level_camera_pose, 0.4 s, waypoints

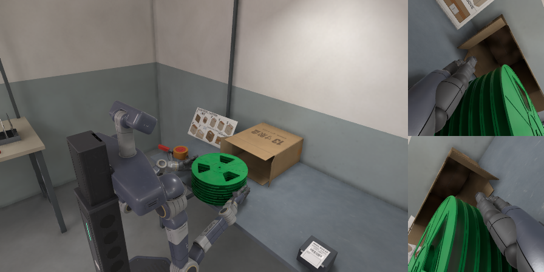R 177 905 1117, -31 1 95, 93 23 30, 30, tips 55 104 74, 26 143 97, 4 154 102, -17 144 98, -40 123 85. L -7 906 1317, 92 0 -39, -38 -24 -90, 28, tips 55 -104 74, 27 -144 97, 4 -150 107, -18 -145 97, -40 -124 84. Base. Camera 996, 1 46 89, 100 -2 0
R544726529469501595593523530030t500500500i500500500m500500500r500500500l500500500 L498727579592500461462476410028t500500500i500500500m500500500r500500500l500500500 B500500500

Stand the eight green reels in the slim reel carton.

R544726529469501595592523530030i500500501r499500501 L498726579592500461462476411028t499499500m500496495l500500501
